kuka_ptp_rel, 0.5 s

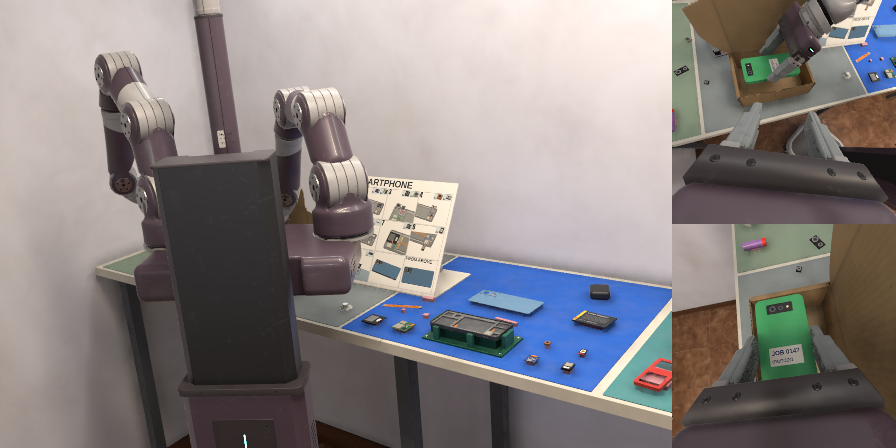R joints -30 27 52 76 -62 -21 -143, 467 124 113, 33 55 -77, 85 -52 -1, 71. L joints 44 11 28 127 -111 -49 -162, 334 237 221, 41 -59 -70, -82 -57 0, 60. Torso joints 806. Base. Camera -1384 -420 716, 95 16 -28, 14 -99 -10

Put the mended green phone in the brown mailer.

R: PTP_REL {A1 1.27, A2 3.81, A3 3.09, A4 -4.95, A5 2.42, A6 -1.43, A7 -3.84}
R: GRIP(55.6)
L: PTP_REL {A1 -0.05, A2 0.01, A3 -0.01, A4 -0.02, A5 0.03, A6 0.02, A7 0.03}
